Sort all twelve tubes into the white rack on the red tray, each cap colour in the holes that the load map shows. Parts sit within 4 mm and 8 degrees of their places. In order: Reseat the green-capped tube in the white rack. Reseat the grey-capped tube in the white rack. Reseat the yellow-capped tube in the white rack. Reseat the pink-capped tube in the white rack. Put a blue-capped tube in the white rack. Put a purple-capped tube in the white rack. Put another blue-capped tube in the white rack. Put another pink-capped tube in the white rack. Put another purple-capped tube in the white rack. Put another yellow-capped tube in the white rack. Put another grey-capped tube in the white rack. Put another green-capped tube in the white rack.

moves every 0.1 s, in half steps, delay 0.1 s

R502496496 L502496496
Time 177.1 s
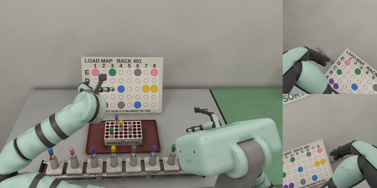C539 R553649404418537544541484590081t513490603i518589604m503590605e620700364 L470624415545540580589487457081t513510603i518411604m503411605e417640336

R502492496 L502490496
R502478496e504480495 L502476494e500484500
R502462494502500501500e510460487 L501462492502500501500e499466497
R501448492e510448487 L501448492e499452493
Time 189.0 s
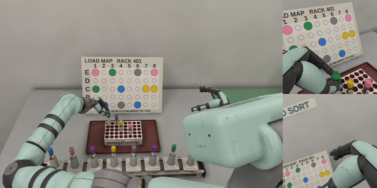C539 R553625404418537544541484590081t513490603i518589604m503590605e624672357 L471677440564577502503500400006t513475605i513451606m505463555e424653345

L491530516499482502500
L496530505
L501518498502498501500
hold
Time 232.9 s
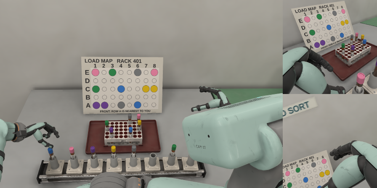C539 R553625404418537544541484590081t513490603i518589604m503590605e625672357 L426676396563577490483501401022t513485605i513437606m505463562e418653311

L495514491
L500504496
hold
hold
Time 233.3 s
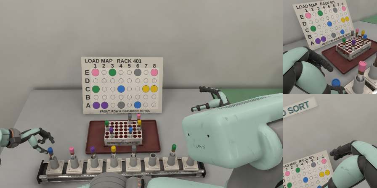C539 R553625404418537544541484590081t513490603i518589604m503590605e625672357 L423679394562577489483500401022t513485605i513437606m505463562e419655310

L502512496t500497500i500503500
L502526494t500495500i500505500
L502518494t500495500i500505500
Lt500495500i500505500
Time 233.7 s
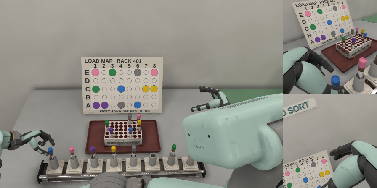C539 R553625404418537544541484590081t513490603i518589604m503590605e624672357 L423683394562577489483500402019t513483605i513439606m505463562e420656310

L501496498t500495500i500506500
Lt500495500i500506500
Lt500495500i500506500
Lt499496500i500506500
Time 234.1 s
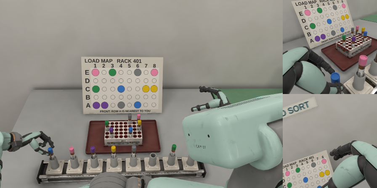C539 R553625404418537544541484590081t513490603i518589604m503590605e624672357 L423684394562577489483500402010t513477605i513446606m505463562e420657310

Lt499495500i500506500
Lt500498499i500503499
Lt501494498i501506498m500500499
Lt501492497i501508497m500500497
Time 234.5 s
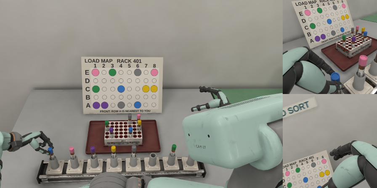C539 R553625404418537544541484590081t513490603i518589604m503590605e624672357 L423683394562577489483500402006t513475605i513449606m505463562e420657310

L502494496t501491497i501509497
L502476496t501491498m500500497
L502454496t501492498m500500497
L503438497
